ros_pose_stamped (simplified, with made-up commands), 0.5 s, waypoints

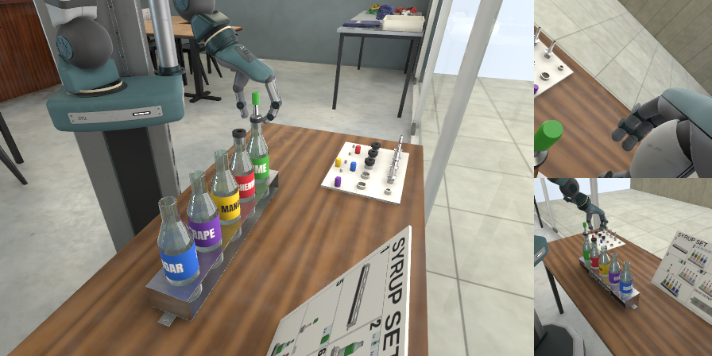R 311 354 260, 0 0 -100, 60 80 0, 36, tips 15 21 124, 24 73 125, 6 72 125. Base. Camera 935 236 506, -82 18 -54, 22 97 -1
pose: {position: {x: 0.3106, y: 0.3540, z: 0.2602}, orientation: {x: 0.318, y: 0.948, z: 0.000, w: 0.001}}
gripper: {position: 0.0365}
thumb: {thumb_x: 0.0151, thumb_y: 0.0210, thumb_z: 0.1242}
index: {index_x: 0.0239, index_y: 0.0726, index_z: 0.1251}
middle: {middle_x: 0.0060, middle_y: 0.0724, middle_z: 0.1249}
base: {forward: 0.0000, left: 0.0000, turn_left: 0.000}

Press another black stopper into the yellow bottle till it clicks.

pose: {position: {x: 0.2698, y: 0.5331, z: 0.1819}, orientation: {x: 0.200, y: 0.980, z: -0.001, w: 0.002}}
gripper: {position: 0.0379}
thumb: {thumb_x: 0.0152, thumb_y: 0.0200, thumb_z: 0.1242}
index: {index_x: 0.0238, index_y: 0.0731, index_z: 0.1250}
middle: {middle_x: 0.0059, middle_y: 0.0730, middle_z: 0.1249}
base: {forward: 0.0002, left: 0.0000, turn_left: 0.000}
